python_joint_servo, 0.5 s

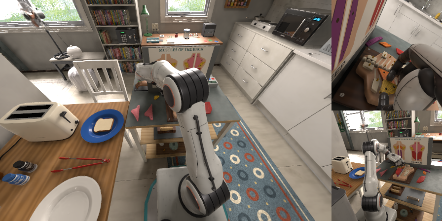R joints -22 29 86 -75 102 100, 655 52 837, 14 -16 -98, -9 -99 14, 18, tips 25 39 155, 24 93 157, 9 63 91, -14 60 82, -31 59 74. Torso joints 328. Base. Camera 20 150 1392, 66 -6 -75, -9 -100 0
arm.servo_j([-0.386, 0.505, 1.501, -1.312, 1.782, 1.746])
arm.gripper.move(0.018)
arm.move_thumb(0.025, 0.039, 0.155)
arm.move_index(0.024, 0.093, 0.157)
arm.move_middle(0.009, 0.063, 0.091)
arm.move_ring(-0.014, 0.060, 0.082)
arm.move_little(-0.031, 0.059, 0.074)
torso.move(0.328)
base.move(0.000, 0.000, 0.000)

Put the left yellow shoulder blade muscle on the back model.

arm.servo_j([-0.387, 0.510, 1.516, -1.304, 1.756, 1.773])
arm.gripper.move(0.003)
arm.move_thumb(0.024, 0.042, 0.154)
arm.move_index(0.025, 0.088, 0.155)
arm.move_middle(0.009, 0.062, 0.092)
arm.move_ring(-0.014, 0.060, 0.081)
arm.move_little(-0.030, 0.058, 0.074)
